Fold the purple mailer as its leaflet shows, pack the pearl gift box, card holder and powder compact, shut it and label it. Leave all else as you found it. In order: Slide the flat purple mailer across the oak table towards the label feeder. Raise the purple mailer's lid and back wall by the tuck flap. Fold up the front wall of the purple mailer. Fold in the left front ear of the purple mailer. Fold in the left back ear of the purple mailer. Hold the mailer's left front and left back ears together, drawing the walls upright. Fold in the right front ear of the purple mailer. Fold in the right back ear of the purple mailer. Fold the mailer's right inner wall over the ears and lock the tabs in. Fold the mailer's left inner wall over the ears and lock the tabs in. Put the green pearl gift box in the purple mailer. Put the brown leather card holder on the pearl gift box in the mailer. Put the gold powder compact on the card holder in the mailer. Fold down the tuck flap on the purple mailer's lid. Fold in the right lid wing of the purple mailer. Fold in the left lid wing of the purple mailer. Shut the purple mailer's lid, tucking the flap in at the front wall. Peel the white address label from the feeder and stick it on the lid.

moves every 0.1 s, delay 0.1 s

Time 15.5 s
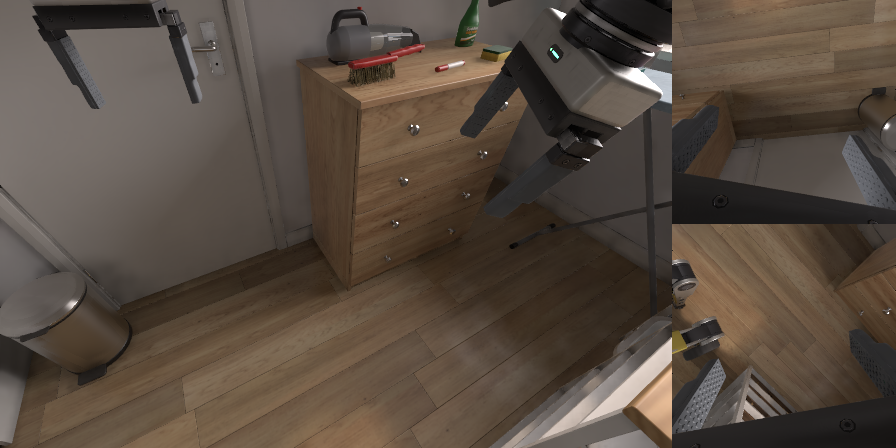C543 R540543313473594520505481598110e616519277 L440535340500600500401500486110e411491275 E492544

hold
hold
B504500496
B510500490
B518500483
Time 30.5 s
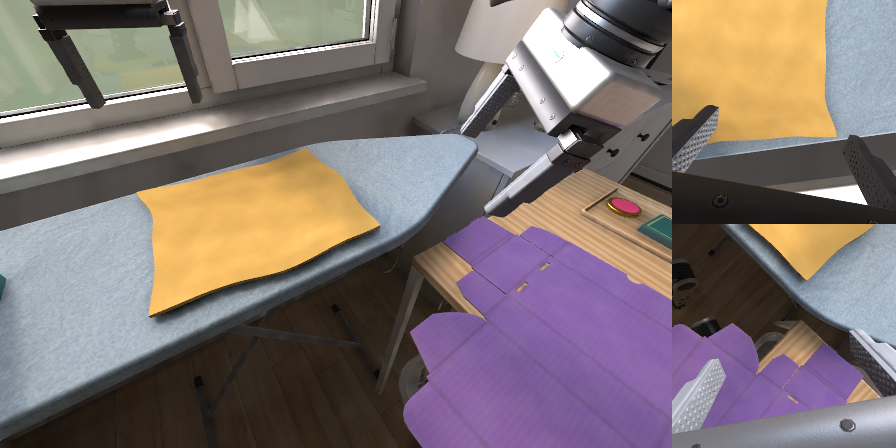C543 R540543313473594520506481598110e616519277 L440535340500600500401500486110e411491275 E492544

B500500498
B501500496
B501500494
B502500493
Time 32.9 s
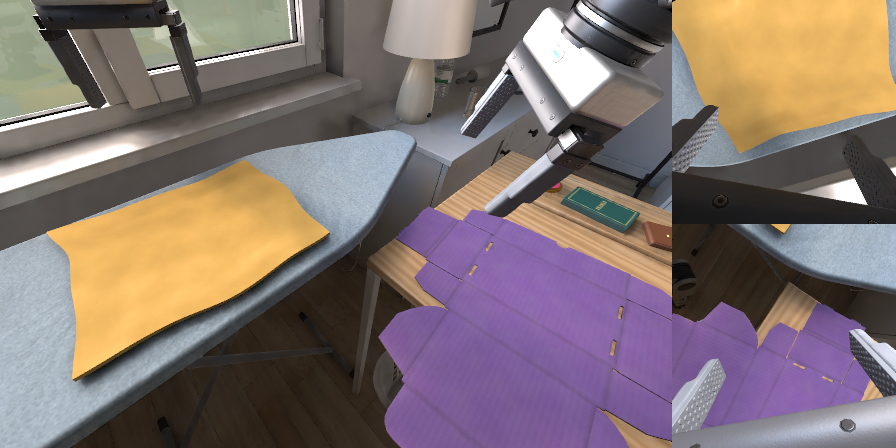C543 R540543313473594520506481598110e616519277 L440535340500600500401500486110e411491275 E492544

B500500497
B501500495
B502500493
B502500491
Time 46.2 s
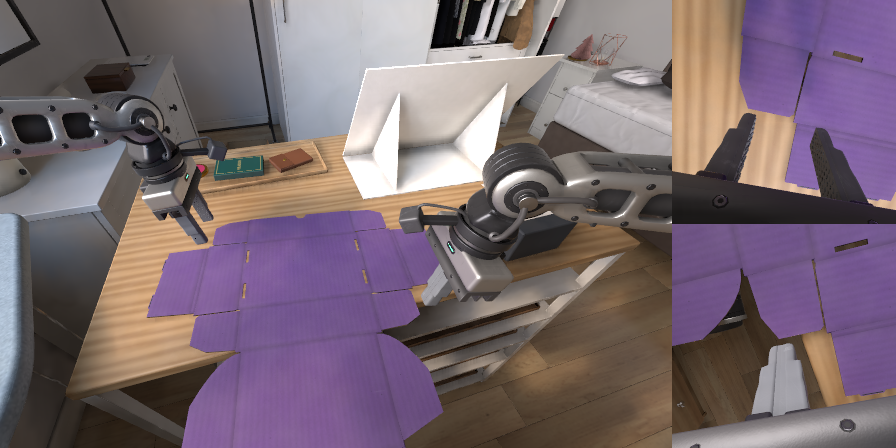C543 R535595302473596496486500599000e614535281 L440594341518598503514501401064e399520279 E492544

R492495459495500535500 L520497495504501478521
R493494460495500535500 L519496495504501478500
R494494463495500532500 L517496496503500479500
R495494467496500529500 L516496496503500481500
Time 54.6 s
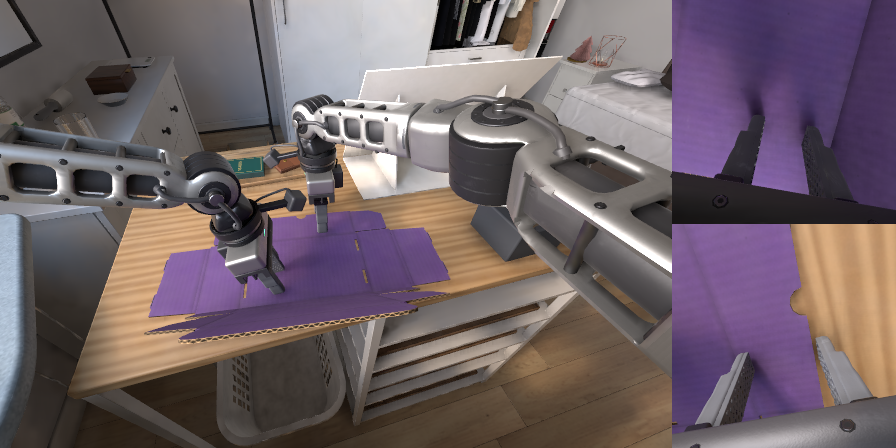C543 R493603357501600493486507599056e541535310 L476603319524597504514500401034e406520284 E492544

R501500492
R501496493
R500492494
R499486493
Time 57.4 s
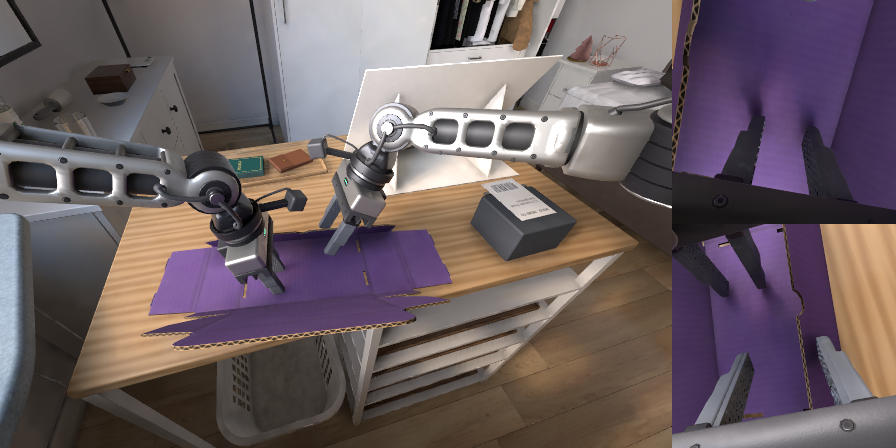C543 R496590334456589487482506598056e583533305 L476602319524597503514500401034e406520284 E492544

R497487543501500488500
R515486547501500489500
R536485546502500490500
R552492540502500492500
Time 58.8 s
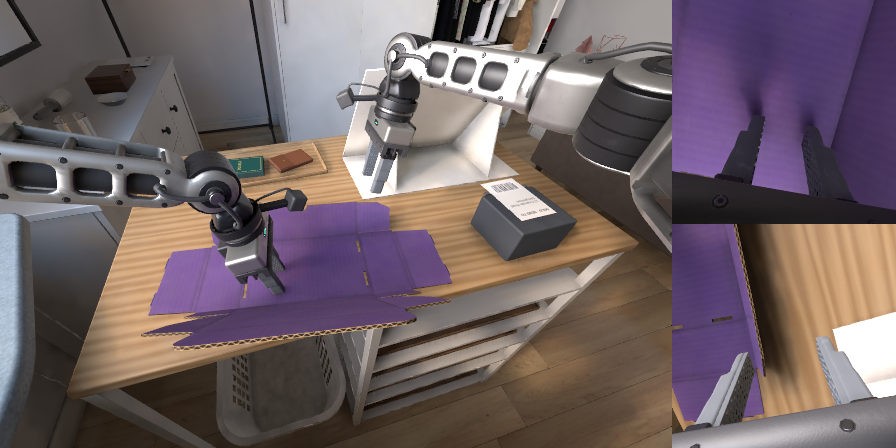C543 R518582362480597489484507598056e570526310 L476602319524597504514500401034e406519284 E492544

hold
hold
R500501501500500500460
R500501502500500500460
R500502502500500500460
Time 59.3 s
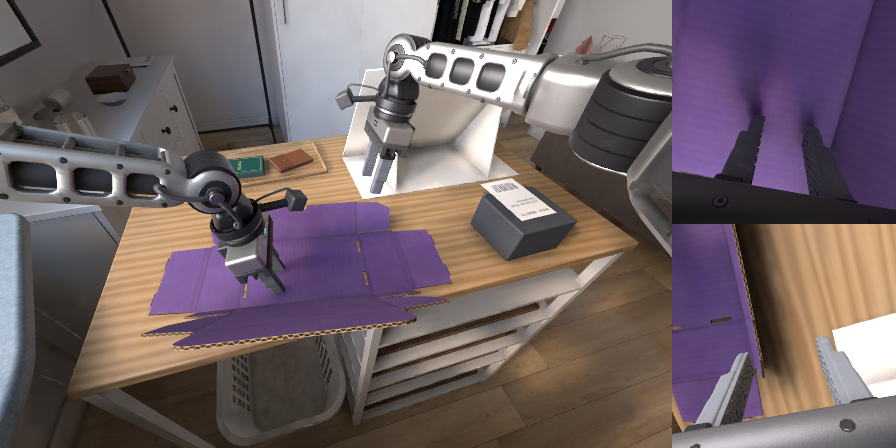C543 R518582362480597490484507598035e570526310 L476602319524597504514500401034e406519284 E492544

R500502501500500500480
R500502501
hold
hold
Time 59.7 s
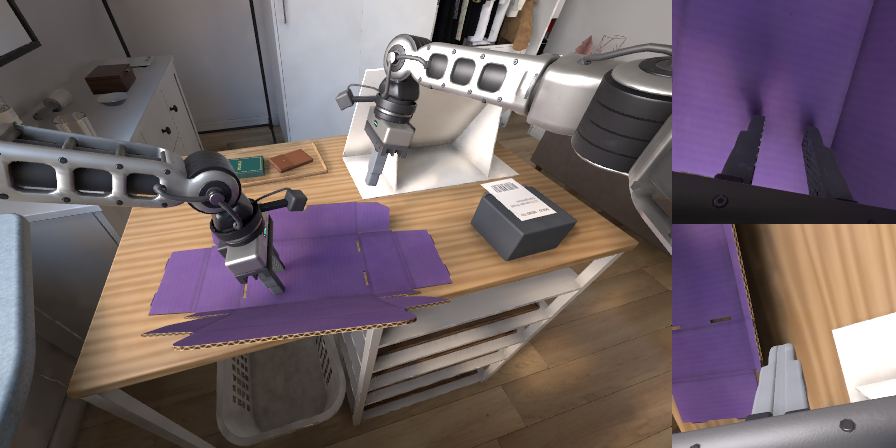C543 R518583362480598490484507598000e570526310 L476602319524597504514500401034e406519284 E492544

R503515501500505500500
R507533500501513500500
R510540494502518499500e523511495
R510536486501521499500e527506492
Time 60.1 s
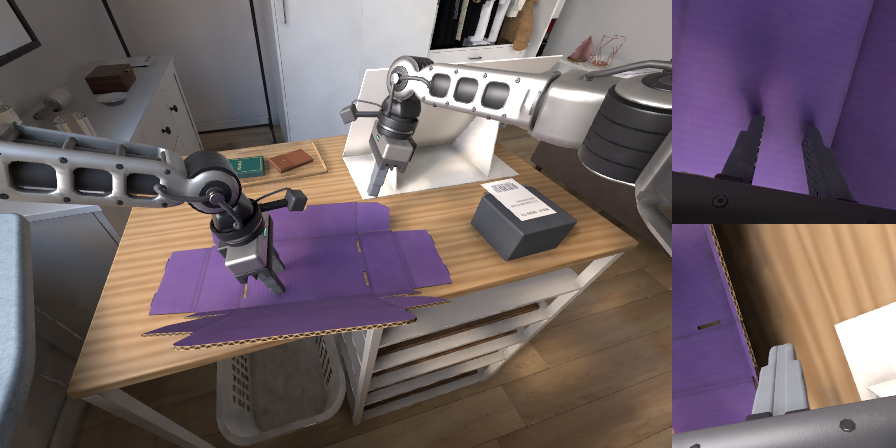C543 R520591362480598494496506600000e573529309 L476602319524597503514500401034e406519284 E492544

R508523475498524501500
R506510466494528502500
R498502464492531503500
R489499467490532504500
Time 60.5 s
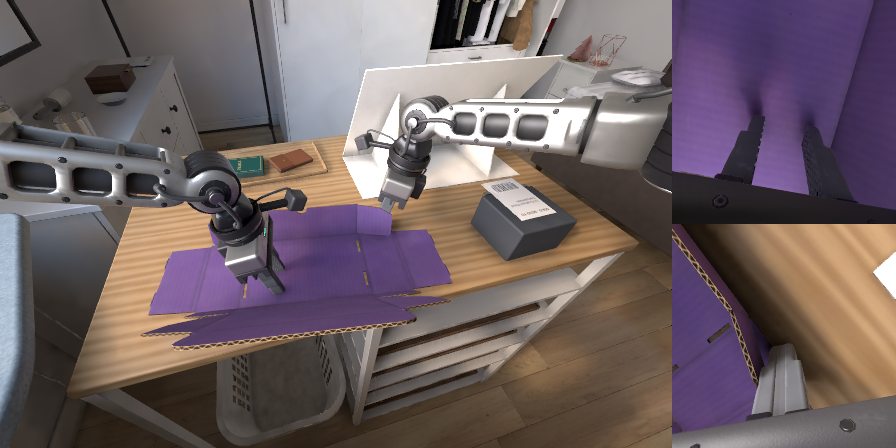C543 R522599348476597498540511591000e588529303 L476602319524597504514500401034e406519284 E492544

R480498474489533505500
R474498483489533505500
R471499492488533505500
R470501499487532505500e485501506
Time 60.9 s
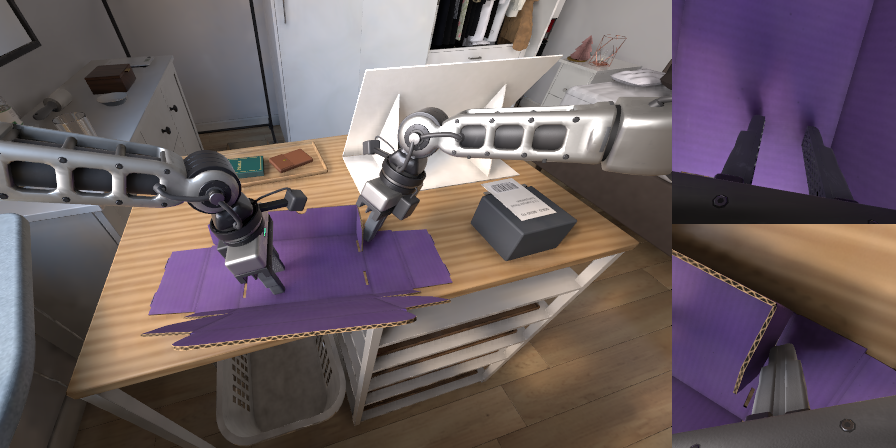C543 R512598339467595497576528559000e589529303 L476602319524597504514500401034e406519284 E492544

R470503509486532506500e481503509
R470504519486531506500e476506510
R486500502488523507500
R509493472493512509500
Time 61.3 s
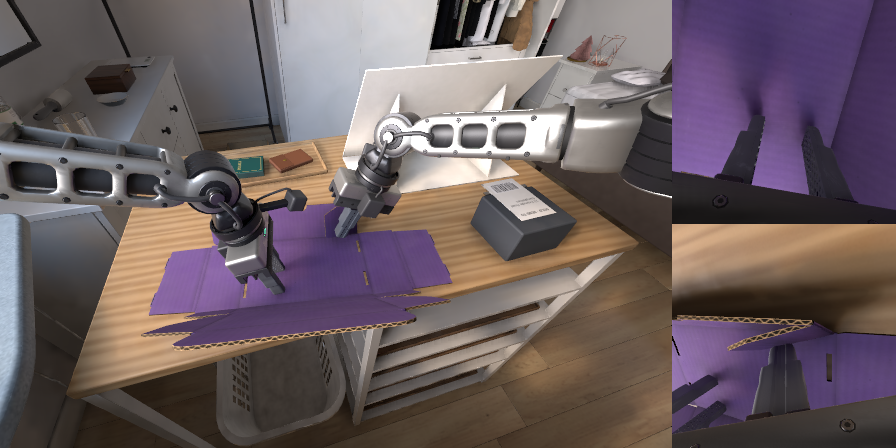C543 R501598342457590494589543515000e583531306 L476603318524597503514500401034e406519284 E492544

R531491458496505513500
R543493463498501516500
R551497472498499517500
R556499479498499516500
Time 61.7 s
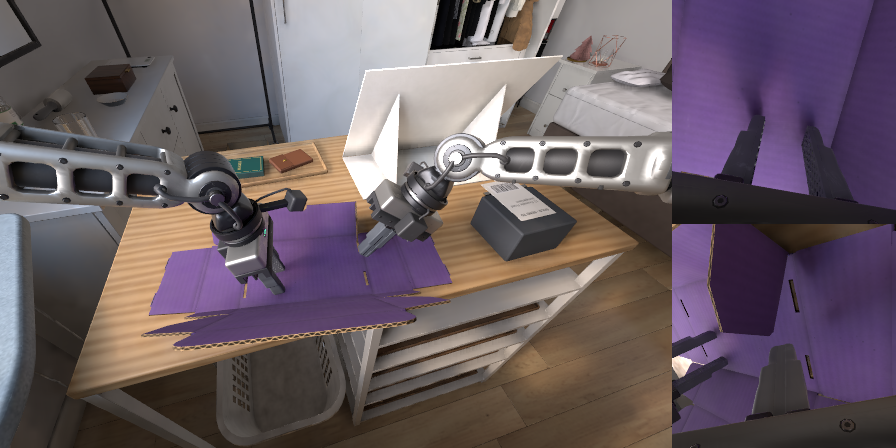C543 R518595326439579493578562509000e608534289 L476603319524597504514500401034e406520284 E492544

R555501479498499514500
R550502473498499512500
R532502463499499509500
R510504453499500505500
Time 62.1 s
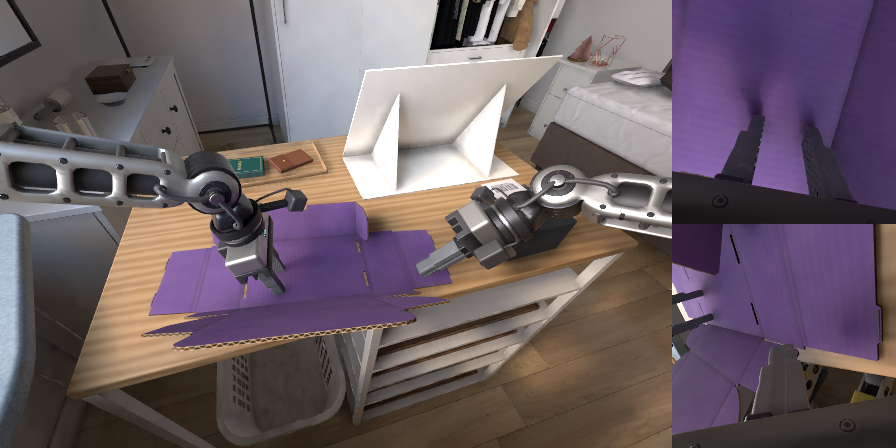C543 R538595313425566492566575508000e623536266 L476603319524597504514500401034e406520284 E492544

R487505459499500503500
R472505476
R475504503499499499500
R489504528499499497500e488504528
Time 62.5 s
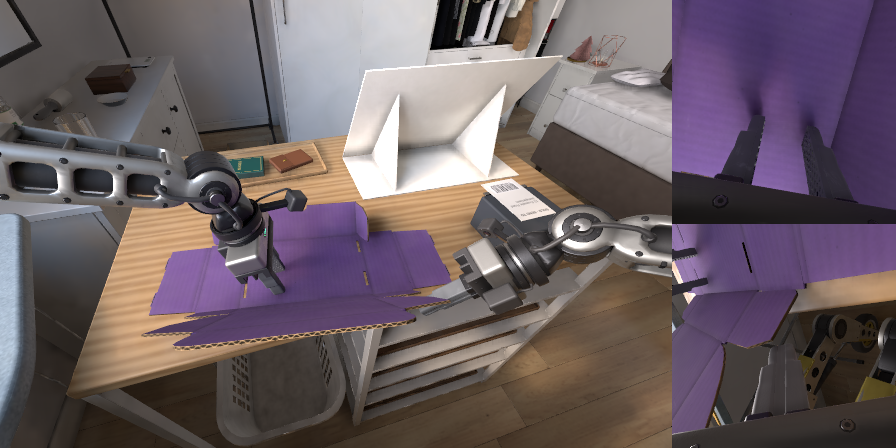C543 R530596303424565491564576508000e624536265 L476603319524597504514500401034e406520284 E492544

R493503540499499496500e484502533
R487502540499499494500e479502537
R477500531498498492500e475500539
R468496521498497491500e471497539
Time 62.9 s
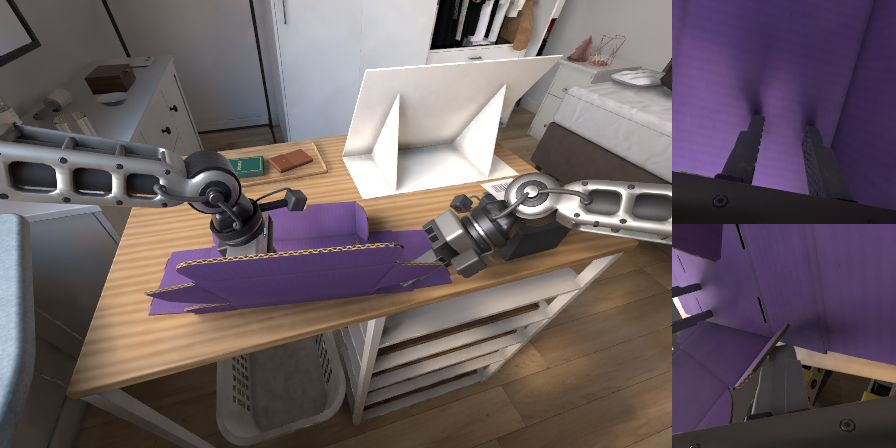C543 R526597316429569489569572508000e618537276 L476603319524597504514500401034e406520284 E492544

R463498508498496491500e470495536
R461501498497497491500e470493532
R466506487497497491500e472495526
R471508478498497492500e476493520
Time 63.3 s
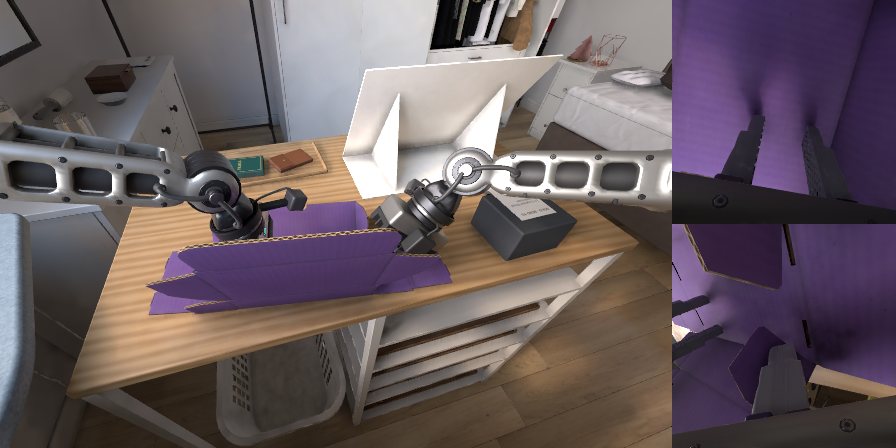C543 R510596318440578483578562509000e605535292 L476602319524597504514500401034e406519284 E492544

R481501495501500492500
R490488528506502491500
R496482538512494494500
R498482526517480499500
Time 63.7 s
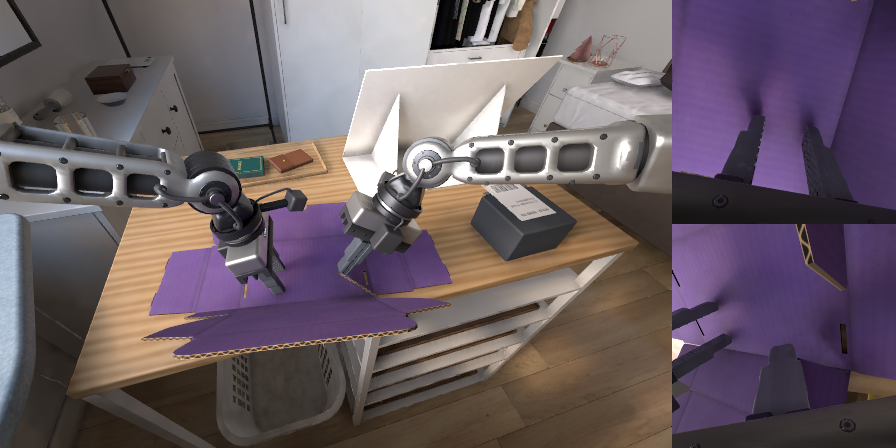C543 R503593323451587488585550518000e593529300 L476603319524597504514500401034e406520284 E492544

R499483514520471502500
R498482510520469502500
R498484509520470503500
R497488508521471506500
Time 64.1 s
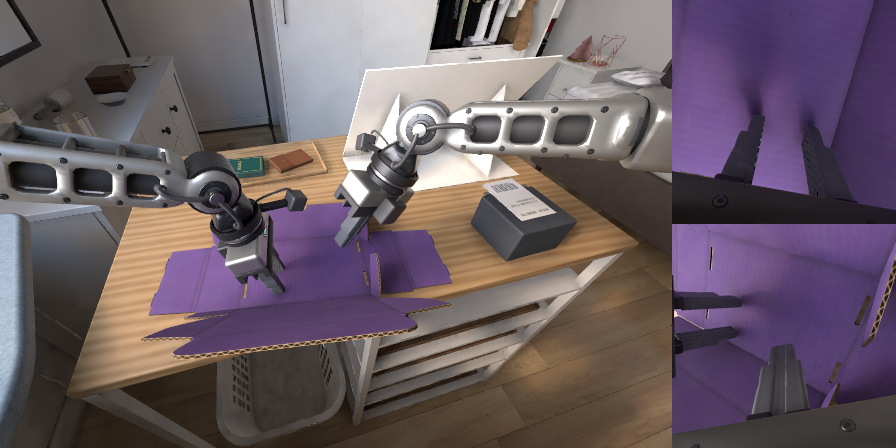C543 R502585327453588493564540566000e593527301 L476602319524597504514500401034e406520284 E492544

R497494506521472511500
R497497504519474516500 L499514500
R497501503519476520500
R497504502519476521500
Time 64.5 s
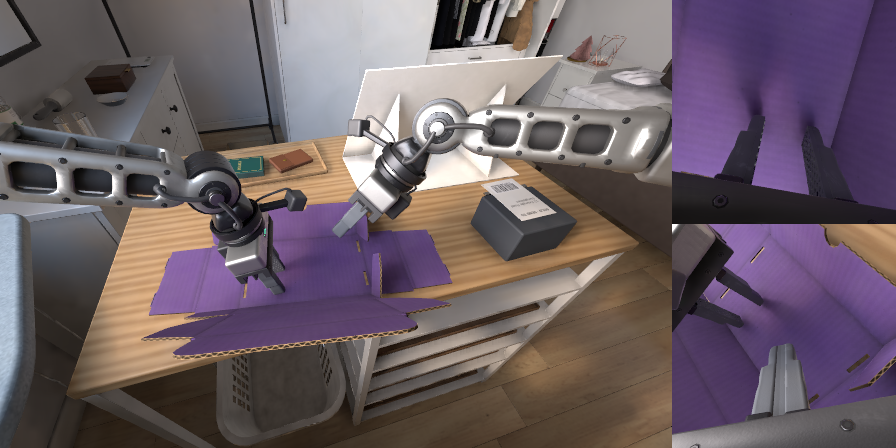C543 R501583329436577497525524594000e599534297 L476602319524597504514500401034e406520284 E492544

R497505501519476521500
R497505500519476521500
R499504500514483515500
hold
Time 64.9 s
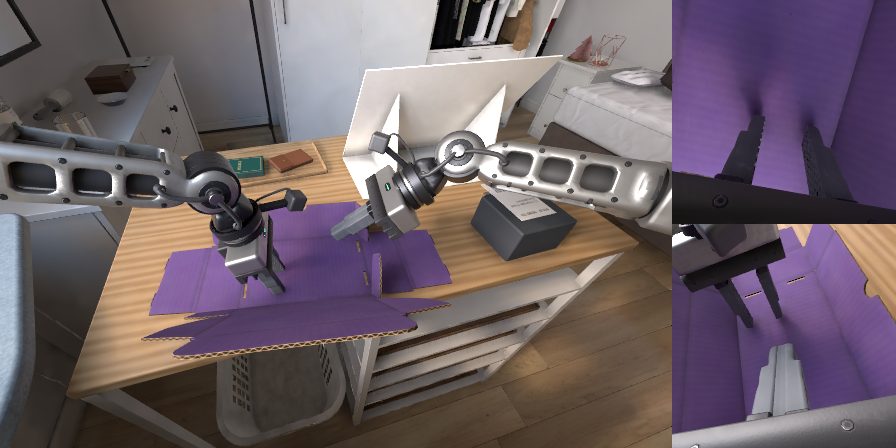C543 R500584328420559492492503600000e602543292 L476602319524597504514500401034e406520284 E492544

R500501501501498501500
hold
hold
R498503499498500513540
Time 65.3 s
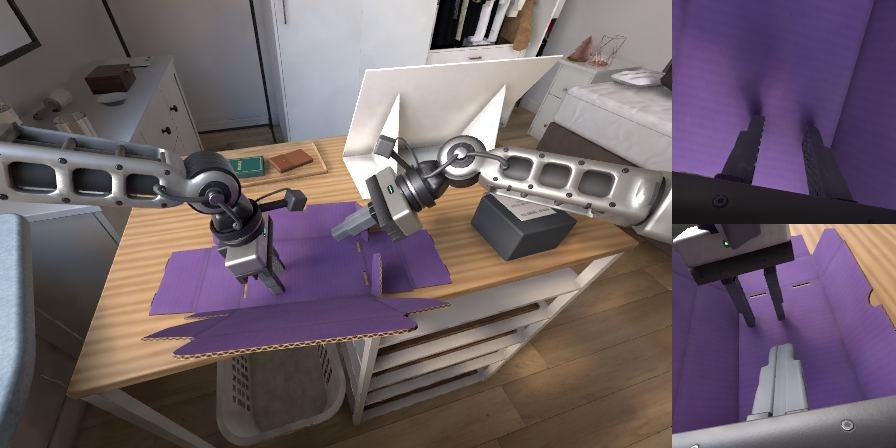C543 R500584328418557491488499599000e603546292 L476602319524597504514500401034e406520284 E492544

R495504497496500525540
R489508498497500521540
R481510499499500512540 L499512501
R485514499499500505540e490513502 L499501503
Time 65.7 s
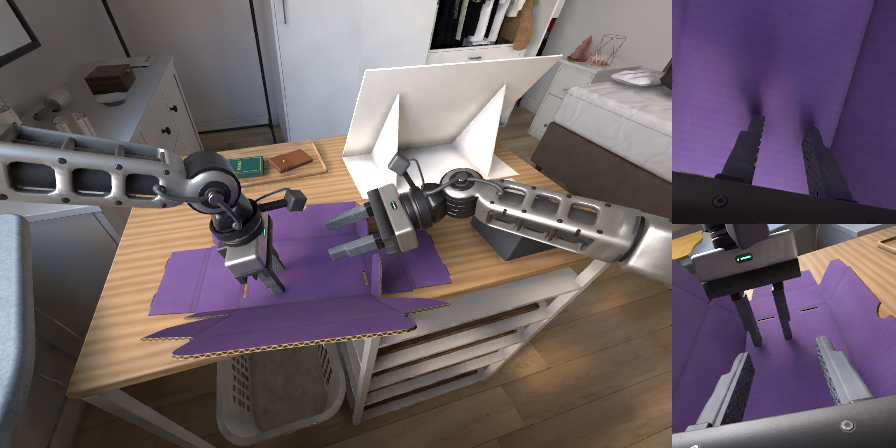C543 R495587327406532489488499599080e601559287 L476602319524597504514500401034e406520284 E492544

R494517500499500502529e494507501 L496488507
R499520499500500500500e497507499 L484473515500500501500
R500522497e498510496 L471465520500501502500
R501521498e498511495 L465465523500501502500
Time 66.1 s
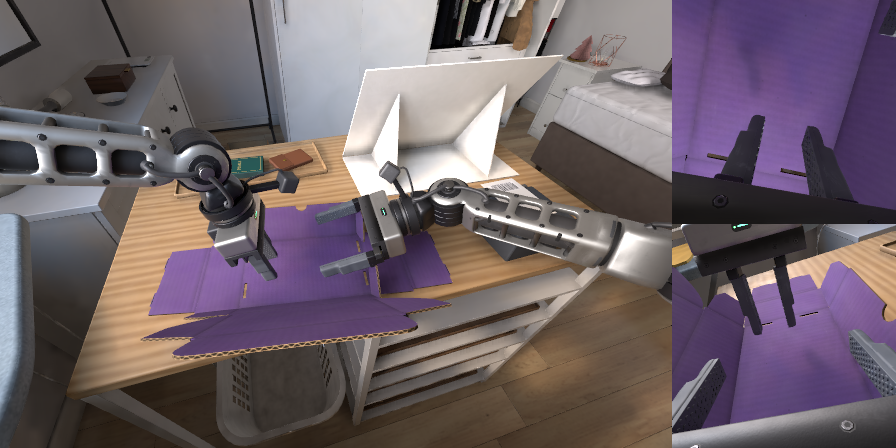C543 R493589328406532489488500599109e600559289 L469593324522597503514500401035e403516281 E492544

R501520497 L467468523499502502500
L479481515
hold
L500501502
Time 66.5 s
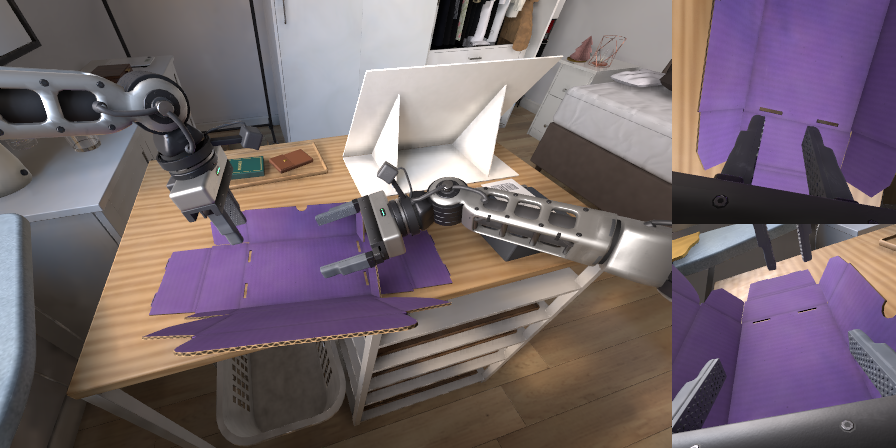C543 R493589328407534489488501599109e600558289 L460584330521598502512500401035e400513278 E492544

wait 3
L500502502
L500502503
hold
hold
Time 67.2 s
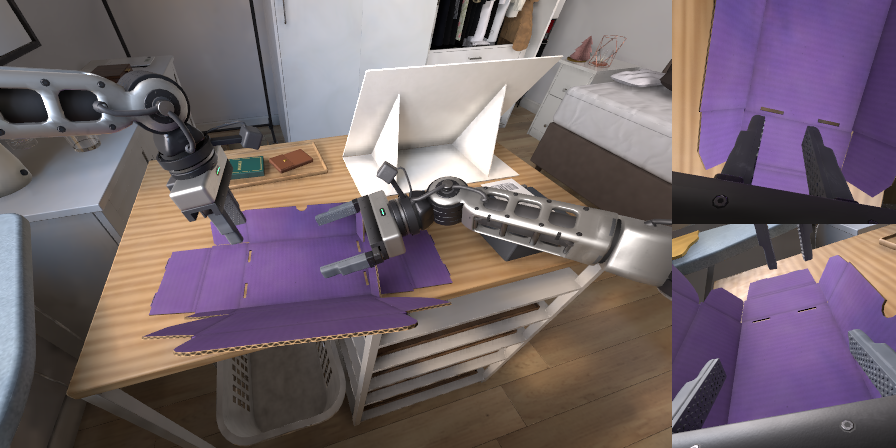C543 R493589328407534489488500599109e600558289 L460584330521598502512500401035e400513279 E492544

hold
R501520498500500504460 L486498519500498500500
R500523499500500504460 L471495536499496500500
R500525499500499502460 L466497544498494500500
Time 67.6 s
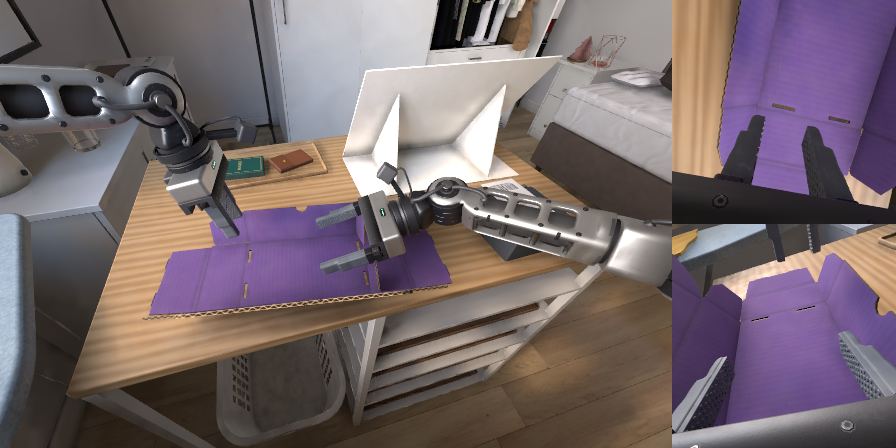C543 R494591328407535489489500599067e599559289 L454583338521598503515499401035e401515279 E492544

R500526498500499498460 L470501542499494500500
R501528498500500492468 L481503527
R502525497500500486500 L493502510500499500500
R504526495500500483500
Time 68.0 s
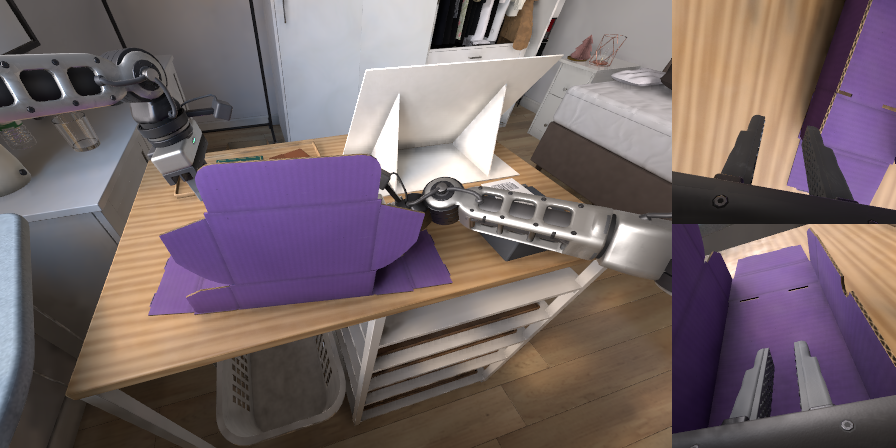C543 R495596329414550491488498599020e598554292 L446583349521598502520498402035e405518283 E492544

R505526495500500482500 L500501501
R506525495499500483500
R505524495499500485500
R503520495498501491500
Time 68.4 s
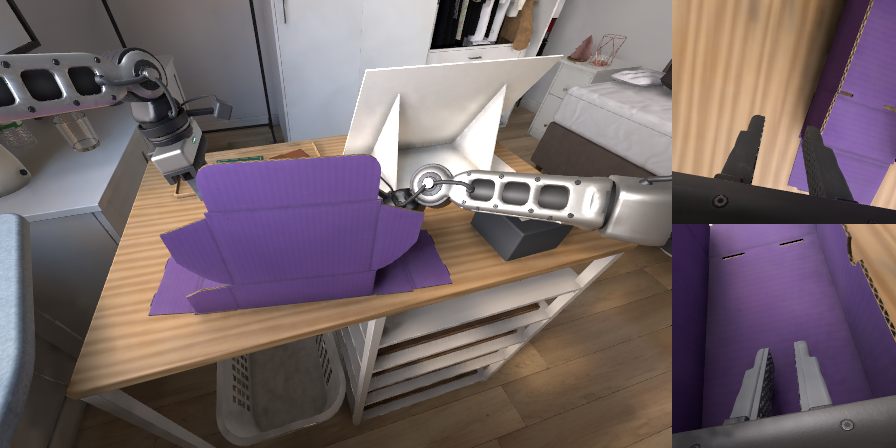C543 R497601330429571493487498599019e596545297 L446583349521598503520498402035e405518283 E492544

hold
hold
L501520498499497500466
L501538493498494500500e498512501
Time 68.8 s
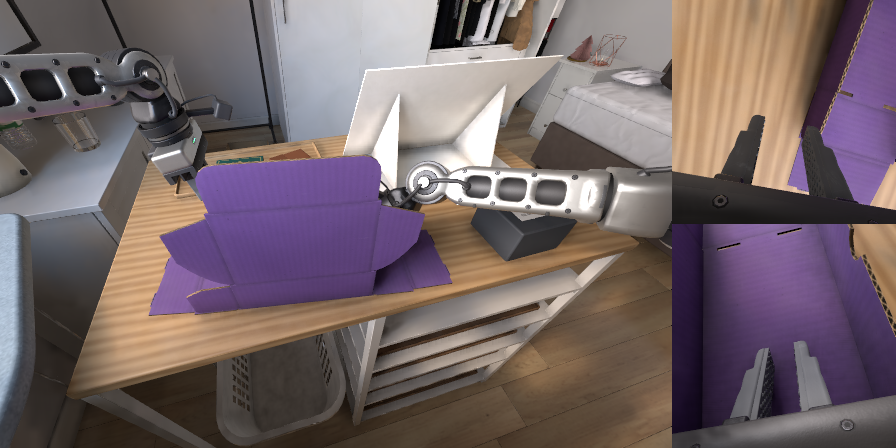C543 R497601330431572493488498599019e595545297 L446585348521598503522498402026e404519283 E492544

L501541488497490500500e495511498
L501532485497485499500e491508495
L503519479495477498500e487499490
L505507474493470496500
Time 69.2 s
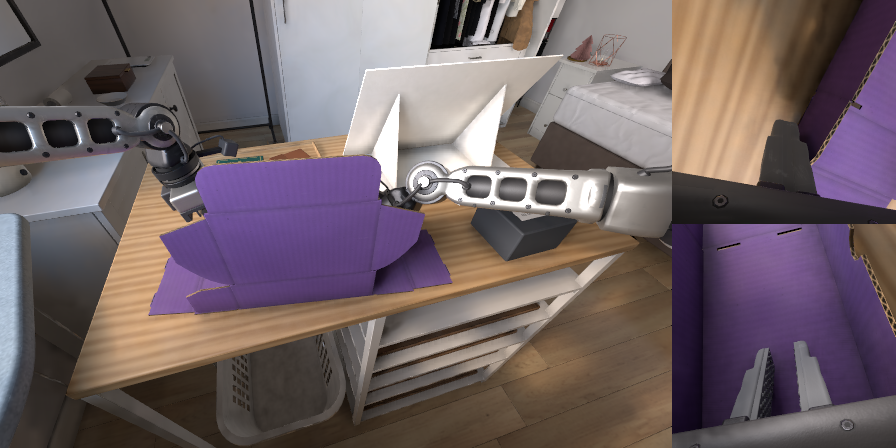C543 R498601330431572493488498599019e595545297 L446599341521598502544493411000e401522281 E492544

L514501473493468495500
L521500475492467494500
L527500483491468493500
L529500491490468492500
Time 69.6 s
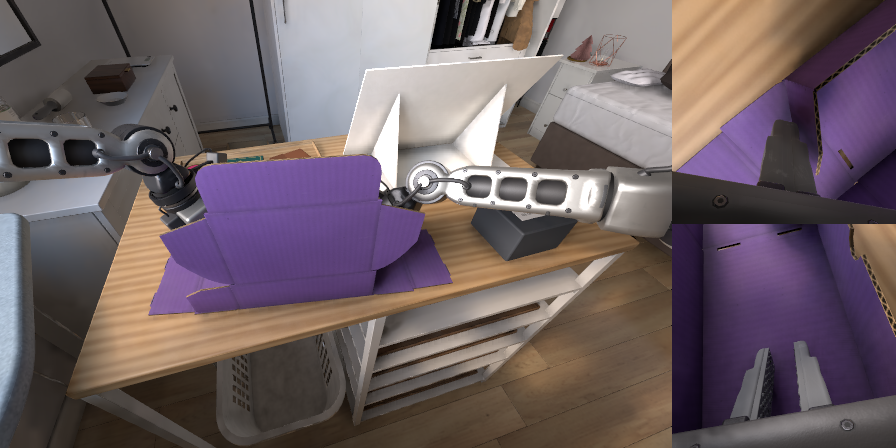C543 R498601330431572493488498599019e595545297 L454599331529596504579479443000e397519277 E492544

L530500501489468492500
L529501510489468492500
L526501521488469491500
L522500523488471491500e517507513
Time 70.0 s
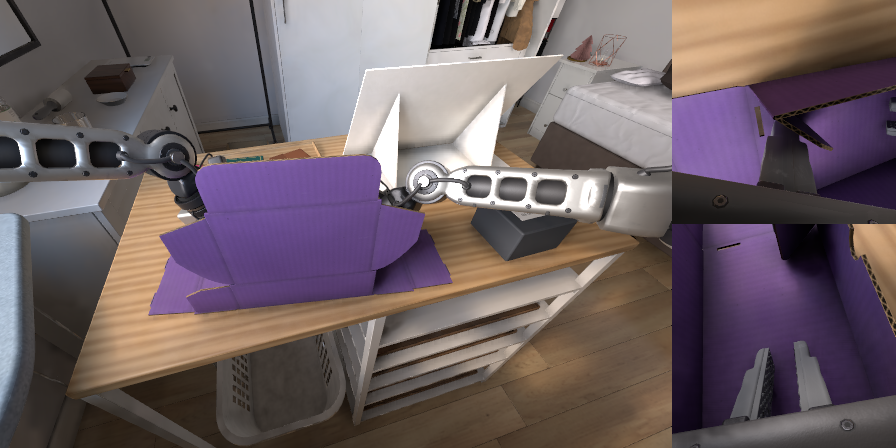C543 R497601330431572493488498599019e595545297 L467599334538592504592462490000e403520282 E492544

L511496496492481492500e497495497
L498492464497491492500
L480491453501497488500
L466494458502500483500
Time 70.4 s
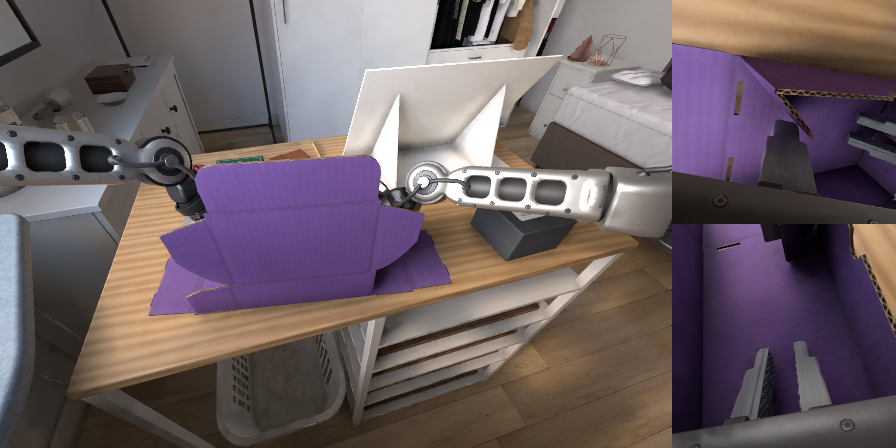C543 R497601330431572493488498599019e595545297 L466596324550586506586449510000e393519274 E492544

L455497467502501483500
L450499473501501485500
L451500475501501486500
L456501473501500487500
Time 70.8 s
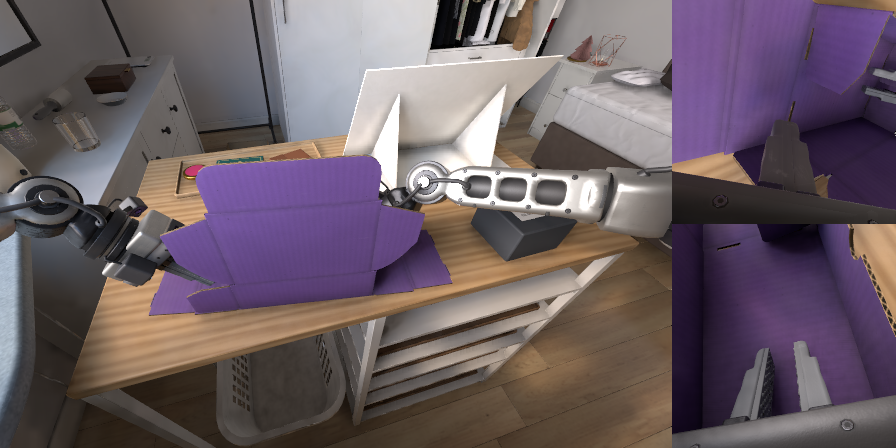C543 R498601330431572493488498599019e595545297 L446595311569572508571430508000e376529248 E492544

L479503465501500490500
L506505460501501494500
L525505476
L530505499499500500500
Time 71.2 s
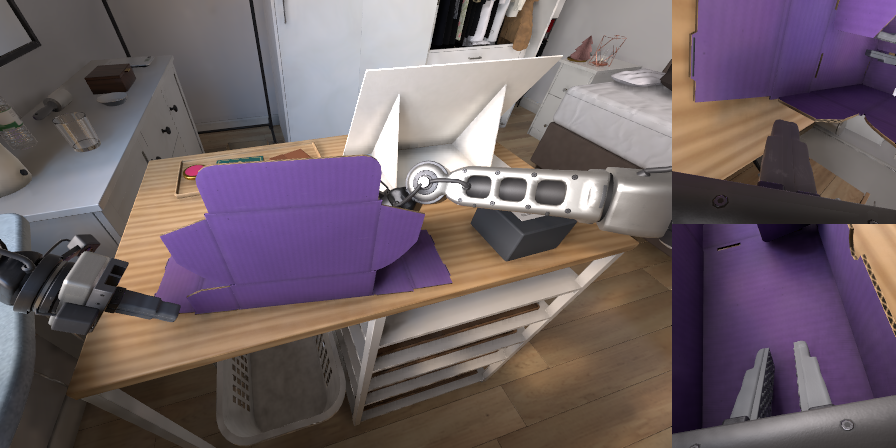C543 R498601330431572493488498599019e595545297 L445596297576564510564423507000e372532234 E492544

L518504520498501502500e507496532
L502504533497502503500
L502504537495505505500
L511505535492507506500
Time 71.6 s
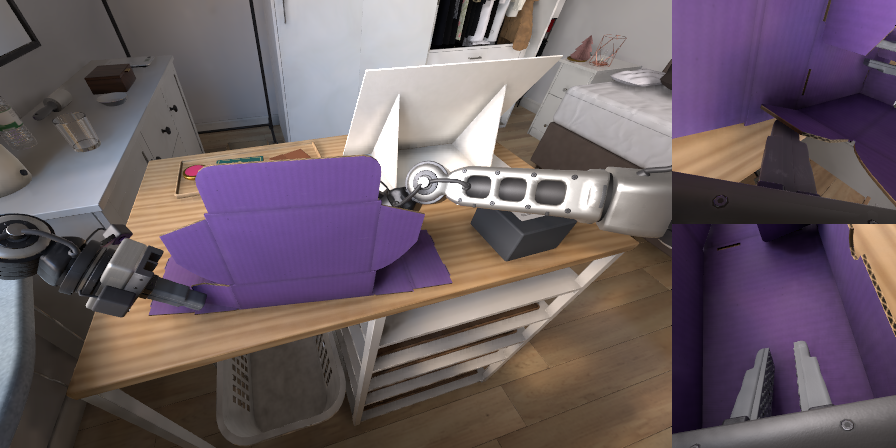C543 R498601330431572493488498599019e595545297 L450597306574567505567426508000e374531245 E492544

L522503529490508507500
L529502521490509507500
L534501511489509507500
L536500500488509507500
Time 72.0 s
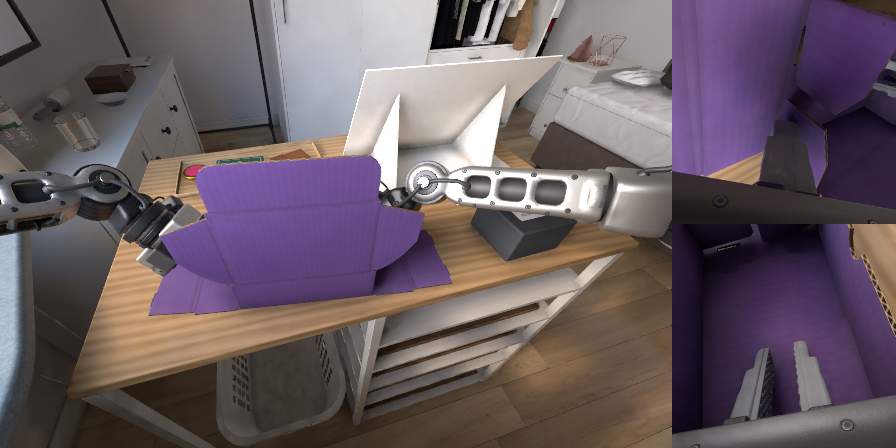C543 R497601330431572493488498599019e595545297 L460598317566573485575434508000e386530267 E492544

L534500488489508506500
L528499483492506507500e522491519
L513493505502498512500e517475512
L498484531513491518500
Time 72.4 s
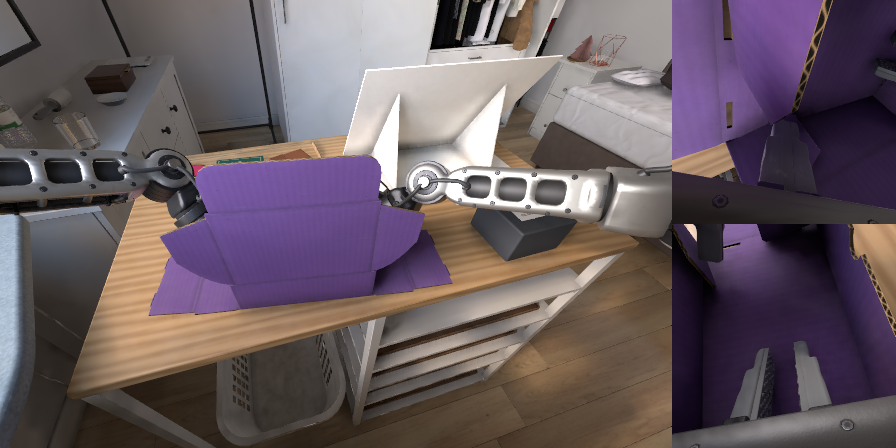C543 R497601330431572493488498599019e595545297 L473597314553580472584447509000e400524280 E492544

L489471533518489522500
L483463521519491523500
L469470509514494520500
L454483501507497516500e486480480
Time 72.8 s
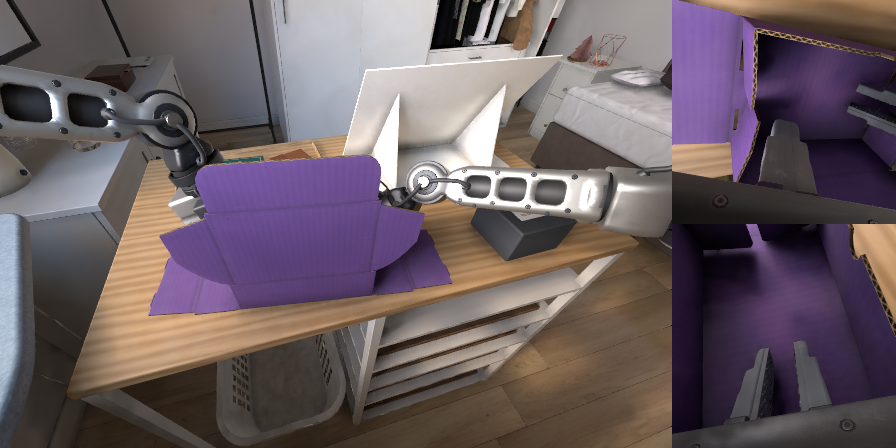C543 R497601330431572493488498599019e595545297 L467584324530595499595471510000e404507279 E492544

L443493496501499513500e474502479
L443498494499500511500e474508480
L464501496499500507500e486505488
L488502499499500503500e497501497
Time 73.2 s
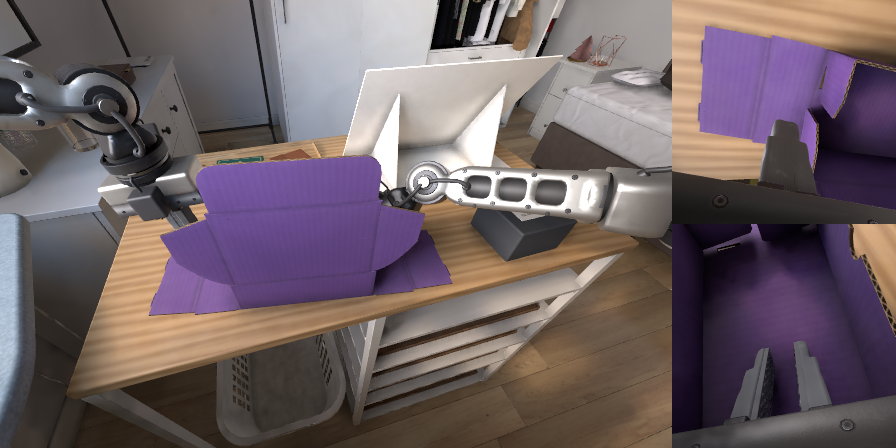C543 R498601330431572493488498599019e596545297 L444581322511599502599489512000e394503268 E492544

L499502501e501500501
Le500501501
L500501501
hold
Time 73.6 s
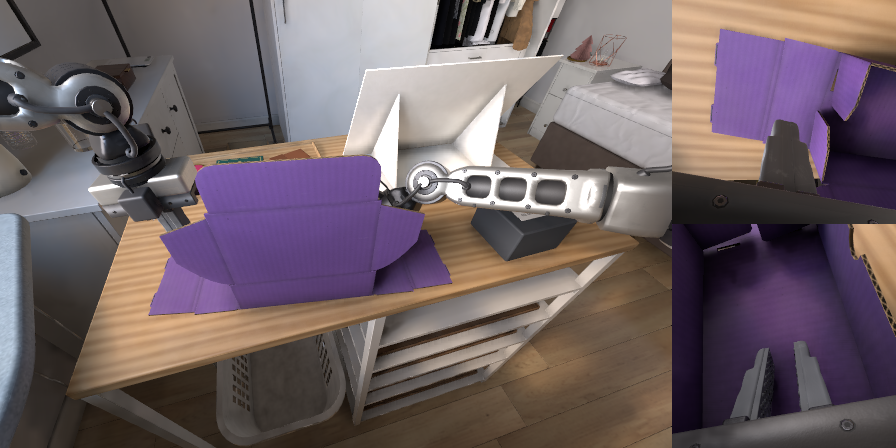C543 R497601330431572493488498599019e595545297 L443581322510599502599489512000e394503269 E492544

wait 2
L486515499499500501540e490514496
L471529497499500502540e483523492
L465535496500500502538e482526490
L470534497500500502500e485524491
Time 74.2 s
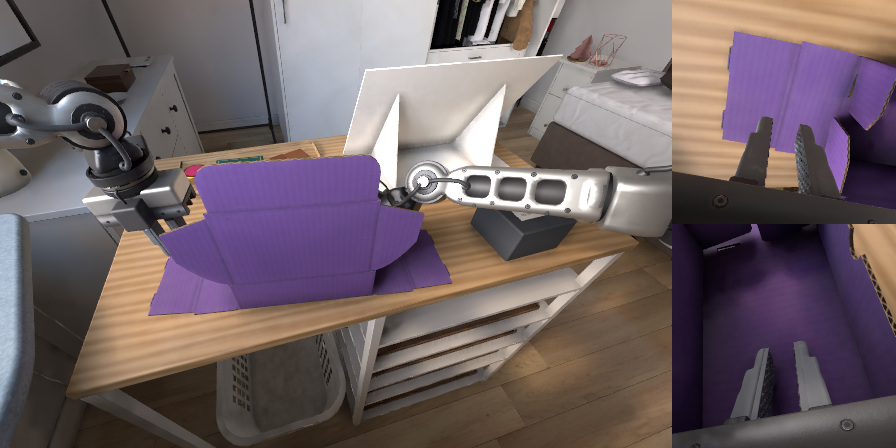C543 R498601330431572493488498599019e596545297 L436589320509600501599491512045e389511266 E492544

L481531498e492520497
L492527500500500501500
L500520501
L504513501
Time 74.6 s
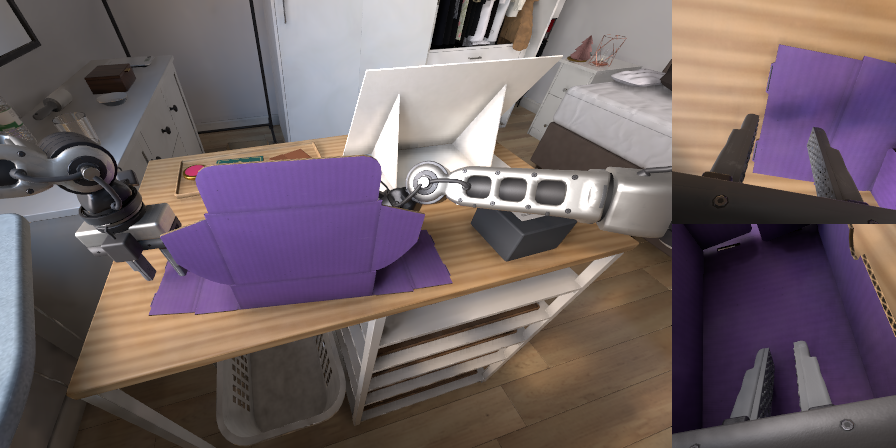C543 R498601330431572493488498599019e595545297 L429601319507600501599493512044e387518266 E492544

L507507502
L509502502
L509497502
L509491502500500498500
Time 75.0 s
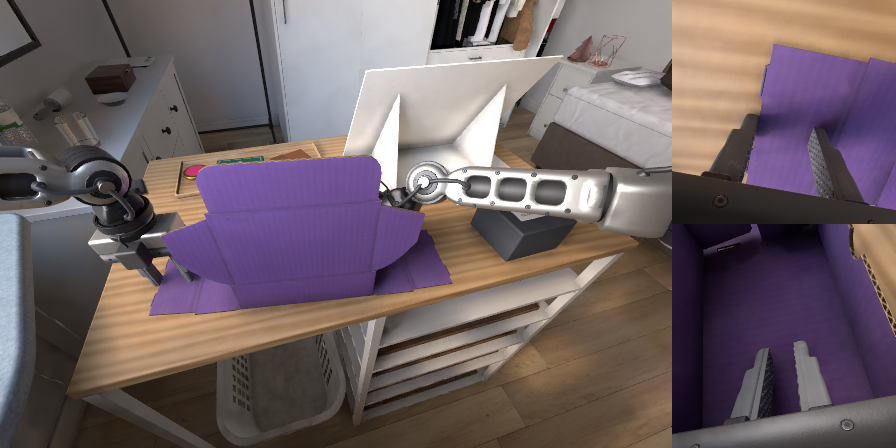C543 R498601330431572493488498599019e596545297 L430603320505600501599495512046e388518268 E492544

L512482502501500495500
L517475503501501492500
L528472504501501489500
L537474505501500487500
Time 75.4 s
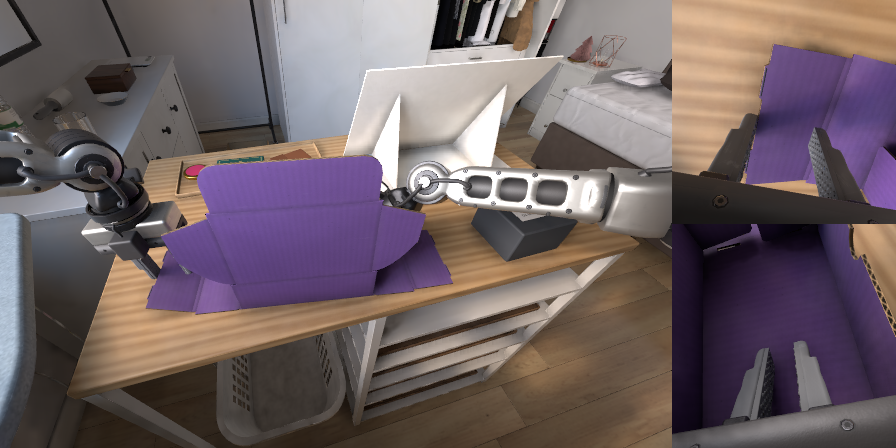C543 R498601330431572493488498599019e596545297 L433595320510600501599490512047e387515265 E492544

L533485504501500489500
L515500502500501495500
L477507498499501503500
L446511494498500509500e487501482
